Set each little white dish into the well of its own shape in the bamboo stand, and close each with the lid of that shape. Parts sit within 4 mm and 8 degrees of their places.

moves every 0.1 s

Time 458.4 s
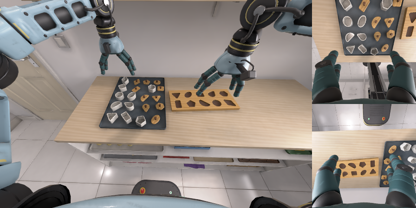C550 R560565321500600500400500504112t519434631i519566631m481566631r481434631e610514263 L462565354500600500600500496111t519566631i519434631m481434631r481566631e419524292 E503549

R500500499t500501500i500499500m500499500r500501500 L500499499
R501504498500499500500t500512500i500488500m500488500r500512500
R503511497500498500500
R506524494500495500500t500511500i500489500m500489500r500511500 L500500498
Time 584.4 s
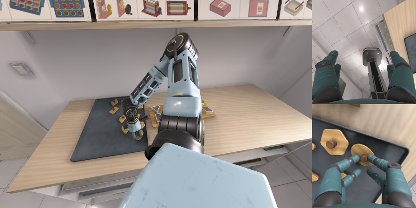C542 R475638333500600500545500411018t518482630i519516630m481516630r481484630e527529348 L373568224500600500533500594111t519566631i519434631m481434631r481566631e420527164 E430542

hold
Rt500503501i500497501m500497501r500503501
Rt500509500m500496500
Rt500505500i500495500m500496500
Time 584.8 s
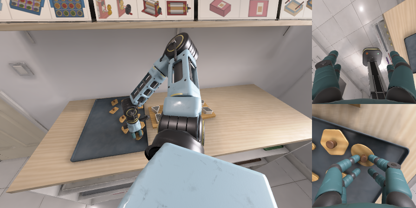C542 R475638333500600500545500411015t518485631i519516631m481516631r481484631e527529348 L373568224500600500533500594111t519566631i519434631m481434631r481566631e420527164 E430542

Rt500505500i500495500m500495500r500505500
Rt501500500i500499500r500505500
Rm500496501
Rt500504498i500493497m500496498r500505498
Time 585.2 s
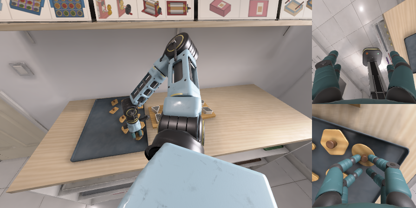C542 R475638333500600500545500411014t519486631i519516632m481512631r481489631e527529348 L373568224500600500533500594111t519566631i519434631m481434631r481566631e420527164 E430542

Rt500509497i500487495m500491496r500509496
Rt500512495i500482492m500487493r500514493
hold
R501495499i500482493
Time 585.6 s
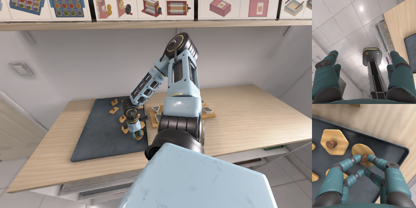C542 R475638333500600500545500411010t519488630i519514631m481506628r481495628e527529348 L373568224500600500533500594111t519566631i519434631m481434631r481566631e420527164 E430542

R501488499
R501476499
R501463498
R503458501
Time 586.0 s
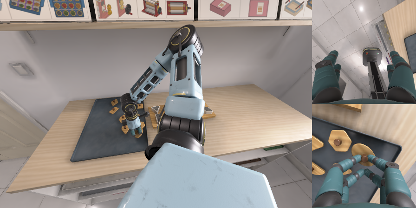C542 R475629333500600501545501411010t519488630i519514631m481506628r481495628e530524345 L373568224500600500533500594111t519566631i519434631m481434631r481566631e420527164 E430542

R506460505
R514469515500501500500
R524477528500503500500
R533485540500504500500
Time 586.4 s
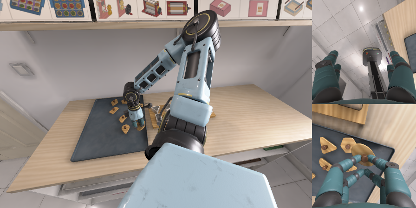C542 R480619340499600501544501410010t519488630i519514631m481506628r481495628e538516338 L373568224500600500533500594111t519566631i519434631m481434631r481566631e420527165 E430542

R539492547500505499500
R542496550500505499500
R543498551500505499500t499510496i501482492
R543499552501505499500
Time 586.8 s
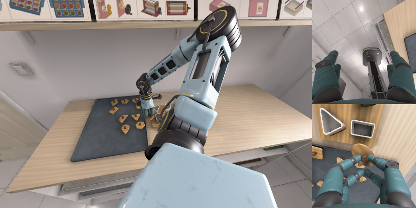C542 R491618354499600500539500408010t519488630i519514631m481506628r481495628e547514333 L373568224500600500533500594111t519566631i519434631m481434631r481566631e420527164 E430542

R543500551501505499500
R543500551501505499500
R543499551501505499500
R541500549501505499500
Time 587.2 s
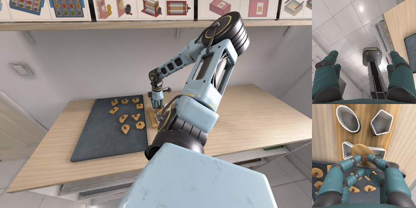C542 R507618374499600500533500406010t518488630i519514631m481506628r481495628e552517332 L373568224500600500533500594111t519566631i519434631m481434631r481566631e420527164 E430542

R538501545501504499500
R531502536501504499500
R522503526
R514502515
